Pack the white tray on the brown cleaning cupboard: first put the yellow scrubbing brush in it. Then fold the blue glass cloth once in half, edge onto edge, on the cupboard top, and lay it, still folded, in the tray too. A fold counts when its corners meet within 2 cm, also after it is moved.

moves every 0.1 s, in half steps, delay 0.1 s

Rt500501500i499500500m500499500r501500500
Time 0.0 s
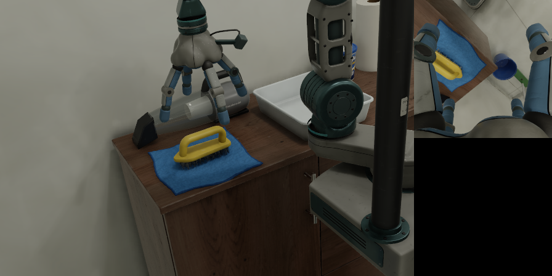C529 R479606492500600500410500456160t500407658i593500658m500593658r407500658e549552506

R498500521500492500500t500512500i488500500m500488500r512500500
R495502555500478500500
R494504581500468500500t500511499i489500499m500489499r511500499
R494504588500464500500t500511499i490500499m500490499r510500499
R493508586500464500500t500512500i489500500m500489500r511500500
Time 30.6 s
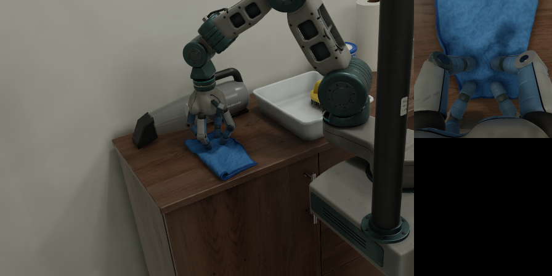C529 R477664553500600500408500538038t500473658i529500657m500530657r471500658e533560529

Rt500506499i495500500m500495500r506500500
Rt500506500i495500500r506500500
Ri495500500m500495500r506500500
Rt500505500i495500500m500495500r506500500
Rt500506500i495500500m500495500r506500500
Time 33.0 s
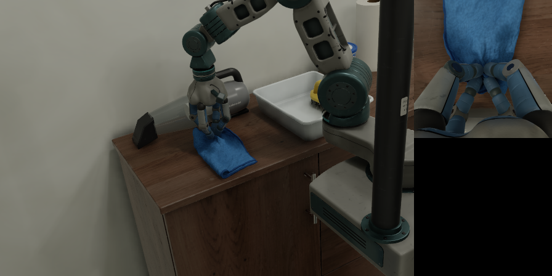C529 R478654551500600500408500538007t500488658i515500659m500515658r485500659e538557526

R514408465
R518410460
R517418461
R509450474
R503482490
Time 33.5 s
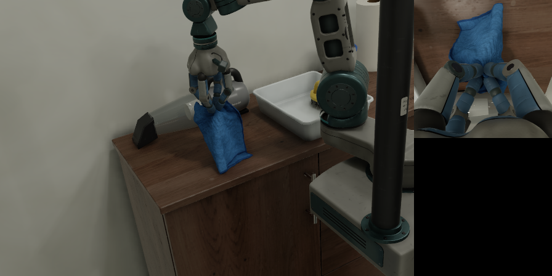C529 R482628541499600501408499538007t500488658i515500659m500515658r485500659e550553518

hold
hold
hold
hold
hold
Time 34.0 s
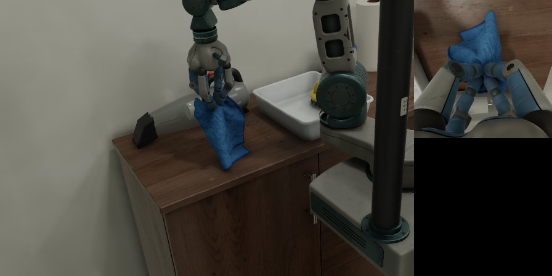C529 R482628541500600500408500538007t500488658i515500659m500515658r485500659e550553518

hold
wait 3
R504494499
R523464494
R544430486500498500500
R558414481
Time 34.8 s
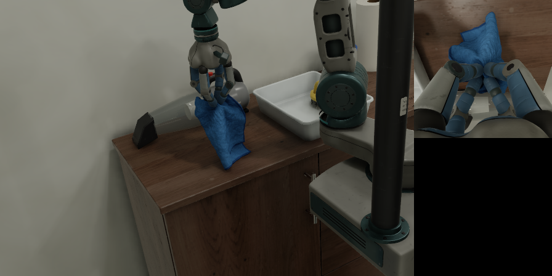C529 R485623540500600500407500538007t500488658i515500659m500515658r485500659e556552517

R560416484
R567424491
R579432500499498498500
R588446513
R593464524499498498500
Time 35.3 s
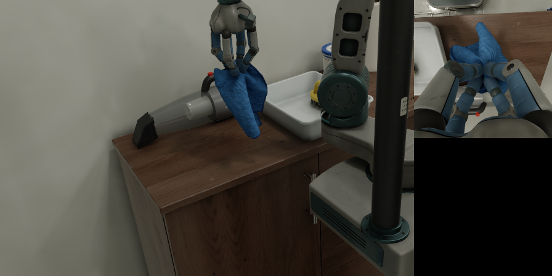C529 R501604537499600500407499537007t500488658i515500659m500515658r485500659e569553514

R598482534
R598492538
R599496540500498497500
R598498541
R598504541e553508484
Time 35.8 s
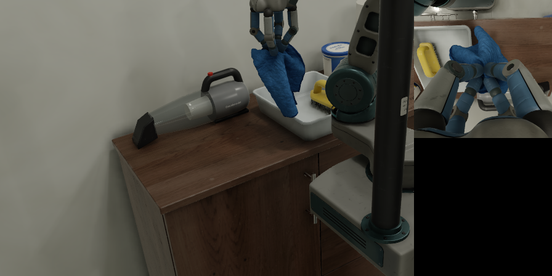C529 R527598546499600500406500535007t500488658i515500659m500515658r485500659e586556510

R595512540500498500500
R586536537
R568560530
R540578518
R515582511502498499500
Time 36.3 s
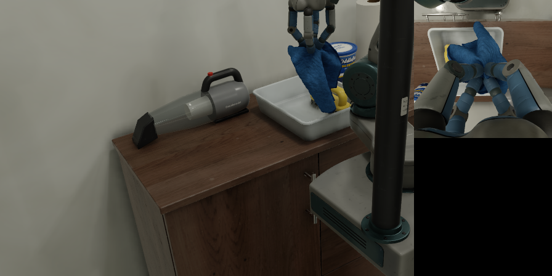C529 R551608556499600500406499534007t500488658i515500659m500515658r485500659e600558504

R495572523
R483560542500500500500
R476550552
R472544557
R471540560
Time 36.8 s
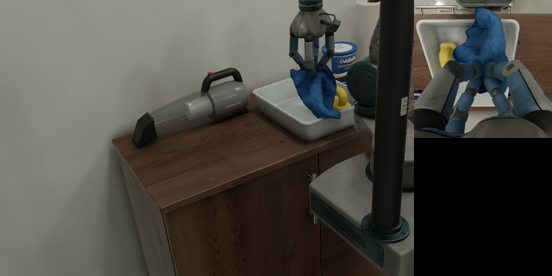C529 R548625565500600499406500533007t500488658i515500659m500515658r485500659e592555511

R473542559
R472546554
R474550553
R474554550
R476558546
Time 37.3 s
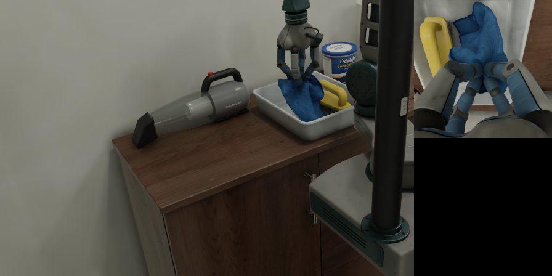C529 R541638580500600499406500533007t500488658i515500659m500515658r485500659e580552526

R480562541
R482564537
R485566530
R488564521
R494556512
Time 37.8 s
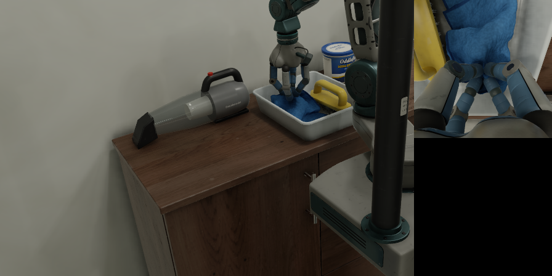C529 R537655589500600499406500533007t500488658i515500659m500515658r485500659e571555539

R496544505
R498524501
R500508500
hold
hold
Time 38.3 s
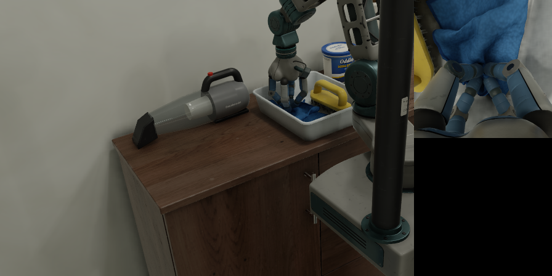C529 R536662590500600500406500533007t500488658i514500659m500515658r486500659e569556541

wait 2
Rt500503497i493500495m500495496r507500495
Rt500487499i510500498m500510499r490500498
Rt500477500i521500499m500521500r479500499
Rt500475500i523500499m500522500r478500499
Rt500481499i516500500r480500500
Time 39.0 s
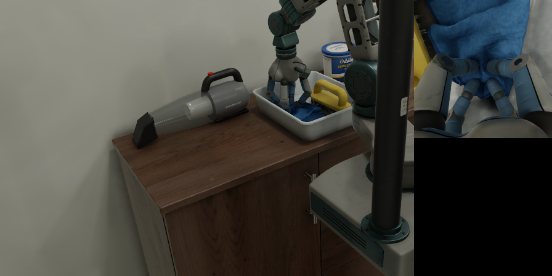C529 R536663590500600500406500533043t500468657i530500657m500530657r471500657e569556542

Rt500488499i510500500m500510500r485500500
Rt500495500m500506500r489500500
Rt500502500i497500499m500498499r501500500
Rt500508499i490500498m500491498r511500499
Rt500510498i486500496m500486497r516500497
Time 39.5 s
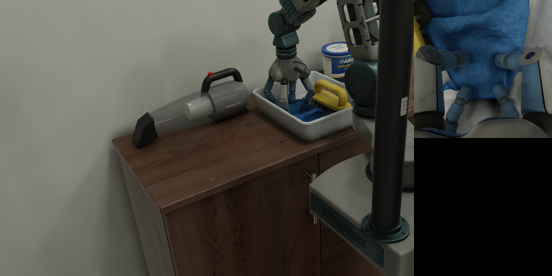C529 R536663590500600500406500533055t500461656i535500656m500535656r462500656e569556541

Rr513500497
R500494500t500505499i493500498m500492498r509500498
R500468500t500502500i498500500m500498500r503500500
R502436499t500500501i501500501m500501501r499500501
R507410490t500494503i513500504m500513504r488500504
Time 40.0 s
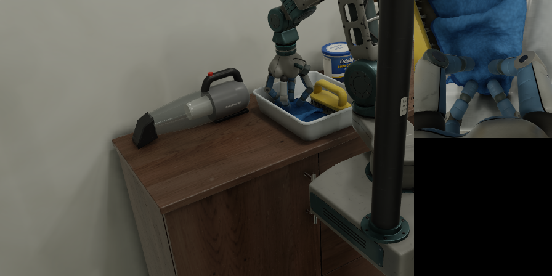C529 R536658590500600500406500533036t500469655i524500654m500524654r475500654e570555540

R515400480t500491502i516500503m500516503r485500503
R527402461t500480501i525500502m500525502r476500502
R536412447t500472500i530500501m500531501r470500501
R547422435t500466500i536500500m500536500r464500500
R552432428t500466500i538500500m500538500r462500500
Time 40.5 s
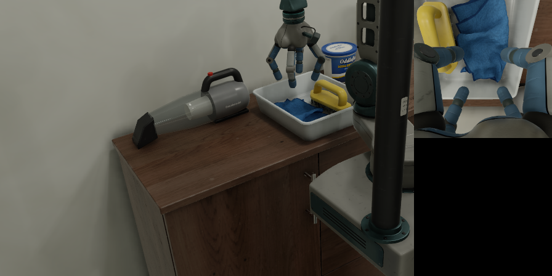C529 R543633581499600501406499533094t500442658i555500658m500555658r445500658e581552524

R554438427t500474500i529500500m500529500r471500500
R548446434t500485500i521500499m500520499r479500499
R531468458t500491499m500510499
R511490485
Rt500497500i501500500
